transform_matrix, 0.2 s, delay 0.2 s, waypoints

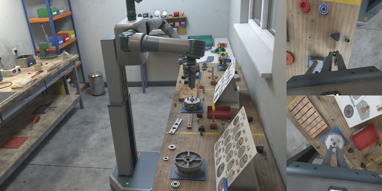R 447 1 181, 0 0 -100, 71 -70 0, 18. L 370 578 54, 0 0 -100, -97 -26 0, 17. Base. Camera 543 -1889 953, -22 89 -40, 98 20 -10
right matrix: 0.705 0.709 0.001 0.447 0.709 -0.705 0.003 0.001 0.003 -0.002 -1.000 0.181; gripper: 0.018
left matrix: 0.258 -0.966 -0.001 0.370 -0.966 -0.258 -0.002 0.578 0.002 0.002 -1.000 0.054; gripper: 0.017
base: 0.000 0.000 0.000

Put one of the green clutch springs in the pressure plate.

right matrix: 0.705 0.709 -0.004 0.447 0.709 -0.705 -0.005 0.001 -0.007 0.000 -1.000 0.181; gripper: 0.009
left matrix: 0.267 -0.964 -0.002 0.371 -0.964 -0.267 -0.002 0.578 0.002 0.002 -1.000 0.062; gripper: 0.008
base: 0.000 0.000 0.001
